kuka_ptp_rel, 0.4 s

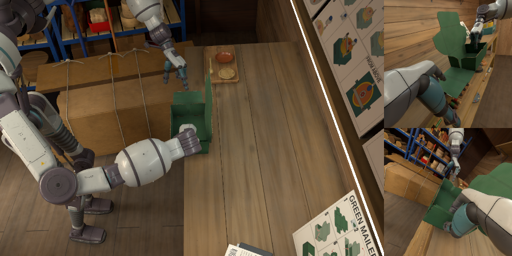R joints 54 40 -53 84 99 -67 -68, 666 -132 52, 1 17 -98, -2 98 17, 0, tips 22 46 152, 26 69 153, 9 56 78. L joints 109 62 -144 107 33 6 69, 572 269 51, -4 -36 -93, -84 51 -16, 77, tips 21 8 153, 21 -124 154, 9 -54 93. Torso joints 559. Base. Camera 826 -1171 1278, -9 68 -73, 100 8 -5

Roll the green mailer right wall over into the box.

R: PTP_REL {A1 -0.08, A2 -0.29, A3 -0.22, A4 -0.62, A5 0.04, A6 -0.29, A7 -0.70}
L: PTP_REL {A1 -2.62, A2 0.62, A3 0.57, A4 -8.25, A5 -28.46, A6 16.15, A7 18.35}
